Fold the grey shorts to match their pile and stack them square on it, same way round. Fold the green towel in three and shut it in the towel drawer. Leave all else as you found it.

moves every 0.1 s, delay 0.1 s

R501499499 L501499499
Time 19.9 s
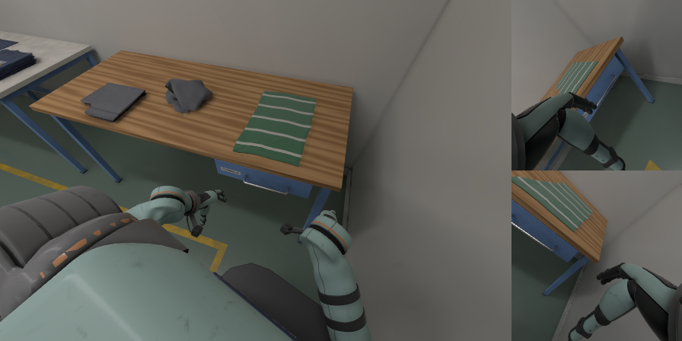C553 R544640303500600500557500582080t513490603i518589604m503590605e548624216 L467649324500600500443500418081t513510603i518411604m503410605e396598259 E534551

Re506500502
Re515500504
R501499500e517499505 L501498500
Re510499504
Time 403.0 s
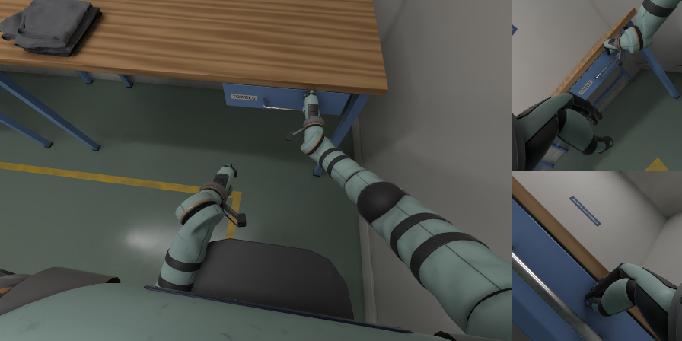C565 R545639385504551586503414551000t512533604i519539604m504538603e562599276 L482637304504598520482521404031t512483604i517439605m503439605e445617208 E508555

hold
hold
R499499496498500500500
R498498490497500500500
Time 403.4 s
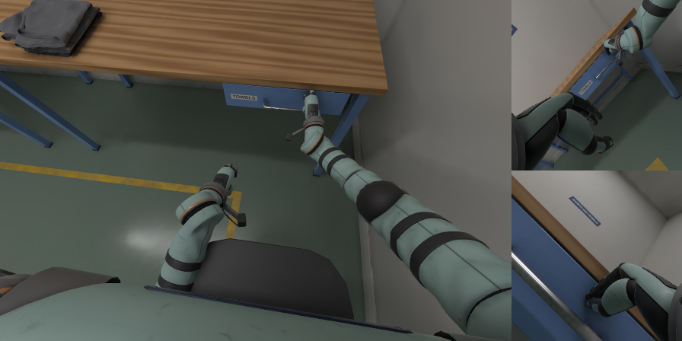C565 R545639385504551586503414551000t511533604i519539604m504539603e561599276 L482637304504598520482521404031t512483604i517439605m503439605e446617209 E508555

R499496485497500500500
R498495482497500500500 L500498498501500500500
R498495481497499500500
R498495482497499500500
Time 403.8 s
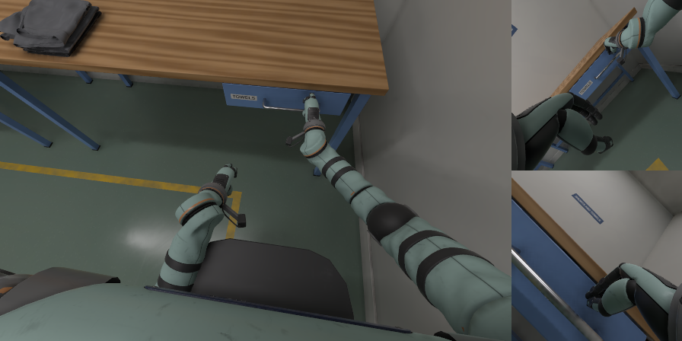C565 R544639378504556583503417556000t511534603i519540605m503541604e568606266 L482637304504598521482521404031t512483604i517439605m503439605e445616207 E508555

R499496483497500500500t500503499
R499496482497500500500 Lt501502500i500498500m500497500
R499495481497500500500t500500499i501504501m500502501 Lt501503500i500497500
R499495481496500500500t500497500i501506501m500504501e507508482 Li500498500
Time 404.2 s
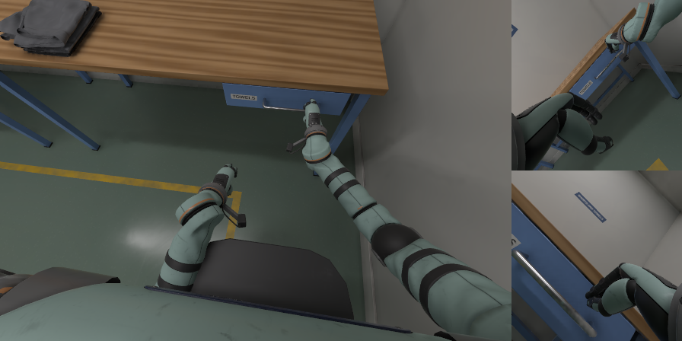C565 R543638371504560580503420560000t511534603i519540605m503541604e571612257 L482637304504598521482521404032t512483604i517438605m503439605e445616207 E508555

R499495480495500500500t500489501i501513501m500511501e509506483 Lt500505500i500496500m500496500
R500495479495500500500t500495501i501509501m500505500 Lt500502500i500498500m500498500
R502495479496500500500t500492501i500511500m500508500 Lt500506500i500494500m500494500
R502495479496500500500t501498500i499505499m500503500 Lt500502500i500498500m500498500
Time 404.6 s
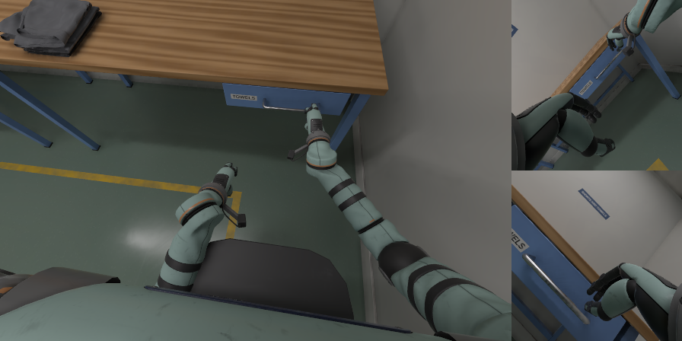C565 R543636361504566575503425566009t511527604i520550606m503549605e574615248 L482637304504598521482521404040t513487604i517434606m503434606e445616208 E508555

R502494479495500500500t501493500i499508499m500508500 Lt500507500i500493500m500493500
R502495479495500500500t501498500i499502500m500503500 Lt500502500i500498500m500498500
R501495480495500500500t501493500i499507500m500507500 Lt500507500i500494500m500493500
R502495480495500500500t500497500i499503500m500503500 Lt500502500i500499500m500498500
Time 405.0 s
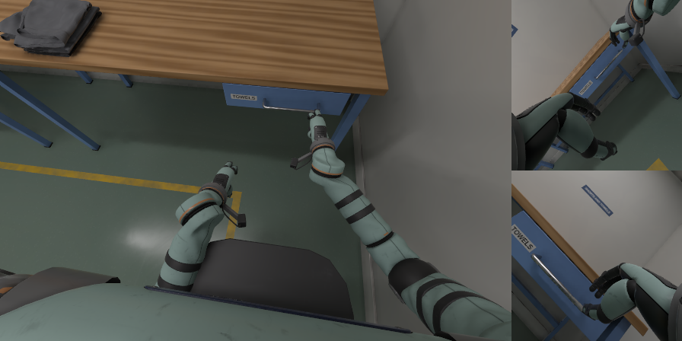C565 R544635352504572569503430572021t512522604i519556606m503555605e578617240 L482637304504598521482521404050t513492604i517429606m503429606e445616208 E508555

R502496480496500500500t500492500i499508500m500508500 Lt500507500i500493500m500493500
R501495480496500500500t500498500i500502500m500503500 Lt500502500i500498500m500498500
R501495480495500500500t501494501i500506500m500507500e510499489 Lt500507500i500493500m500493500
R502496481496500500500t501498501i500501500m500502500e510499490 Lt500503500i500497500m500498500
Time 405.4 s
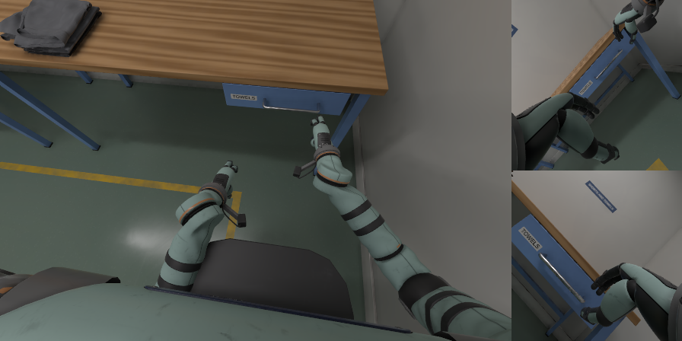C565 R545634344503576565503435576032t512517604i518562606m503561605e581618234 L482638304504598521482521404061t513497604i518424606m503424606e445616208 E508555

R502496482496500500500t501493500i500507500m500507500 Lt500507500i500494500m500494500
R502496481495500500500t500499500i500501500m500501500 Lt500503500i500497500m500497500
R502496481495500500500t500494500i500506500m500506500 Lt500506500i500495500m500494500
R502496481496500500500t500498500i500501500m500502500 Lt500503500m500497500
